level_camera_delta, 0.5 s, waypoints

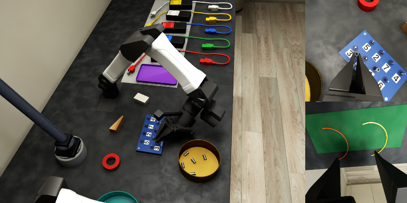R -11 668 96, 1 100 1, 10 -1 99, 75. L -48 745 473, -58 76 -30, -42 3 91, 8. Camera 788, -7 75 65, 100 9 0

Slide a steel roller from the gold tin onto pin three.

L507510499503500499492
